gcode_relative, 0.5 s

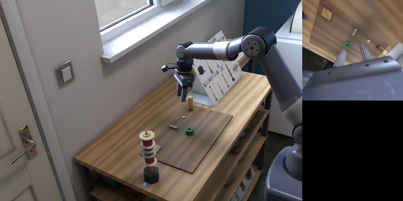R 628 -62 197, 9 10 -99, 75 -66 0, 45. Base. Camera -26 1044 984, 51 -68 -53, -83 -55 -9

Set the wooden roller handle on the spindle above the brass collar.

G91 G1 X30.0 Y-109.4 Z-32.9 A-4.1 B3.5 C7.2 S44.8
